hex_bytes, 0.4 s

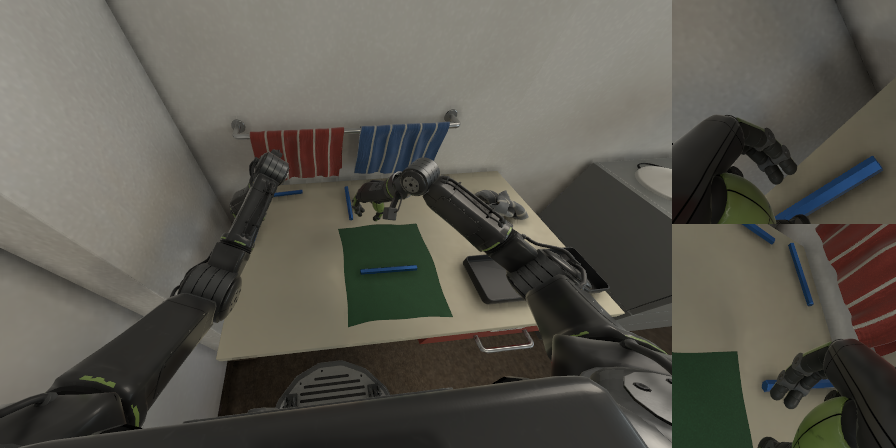R 97 502 451, 7 99 12, -85 0 53, 32, tips 15 23 125, 24 70 125, 7 71 125, -10 40 66, -22 39 59. L -257 525 462, -1 100 0, 100 1 -6, 34, tips 15 -22 125, 24 -71 125, 7 -71 125, -10 -40 66, -21 -39 60. Base. Head -6 50. Camera 1357, 0 77 64, 100 0 0

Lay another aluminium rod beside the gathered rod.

6B09F98AE77F7984EFAB0800800800800800800800800800800800800800800800800800800800800800A58800800800800800800800800800800800800800800800800800800800800
